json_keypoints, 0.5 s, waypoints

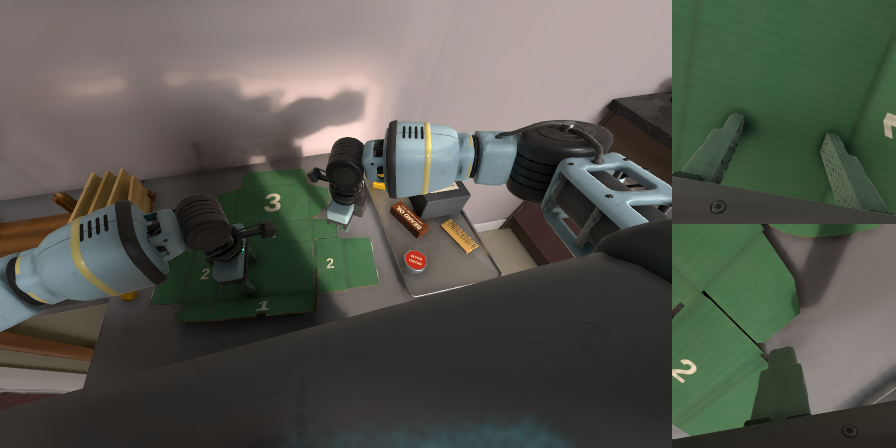R 491 -128 829, -1 -1 -100, 81 -59 0, 0. L 430 116 815, -1 -8 -100, -99 11 0, 67. Base. Head -14 56. Camera 154 -18 1355, 55 -14 -82, -25 -97 0
{"right": {"points": [492.4, -126.5, 948.9, 483.4, -121.9, 828.9, 499.5, -133.8, 828.9]}, "left": {"points": [431.0, 125.2, 935.0, 386.6, 120.2, 815.3, 473.4, 110.9, 815.4]}, "base": [0.0, 0.0, 0.000], "head": [-0.251, 0.970]}

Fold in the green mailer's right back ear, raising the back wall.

{"right": {"points": [496.2, -127.6, 927.1, 487.2, -123.2, 807.1, 503.3, -135.5, 807.1]}, "left": {"points": [430.3, 126.2, 921.1, 385.2, 121.1, 801.6, 472.2, 111.0, 801.4]}, "base": [0.0, -0.1, 0.000]}
